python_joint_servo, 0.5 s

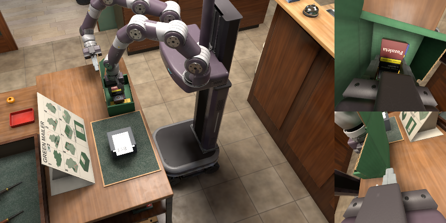R joints 21 69 -7 90 -124 -71 31, 494 -169 116, -1 84 -54, 100 -1 -4, 0. L joints -32 40 35 76 0 28 -60, 422 -34 40, 0 0 -100, -100 3 0, 56. Torso joints 794. Base. Camera 521 1119 1270, -20 -59 -78, -95 32 0
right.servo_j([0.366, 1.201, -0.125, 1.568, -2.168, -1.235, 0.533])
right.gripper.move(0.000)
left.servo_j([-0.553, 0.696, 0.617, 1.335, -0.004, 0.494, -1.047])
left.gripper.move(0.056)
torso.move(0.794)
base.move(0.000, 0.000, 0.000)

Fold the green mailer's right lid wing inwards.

right.servo_j([0.424, 1.089, -0.074, 1.741, -2.036, -1.127, 0.481])
right.gripper.move(0.015)
left.servo_j([-0.508, 0.670, 0.653, 1.381, -0.001, 0.439, -1.155])
left.gripper.move(0.046)
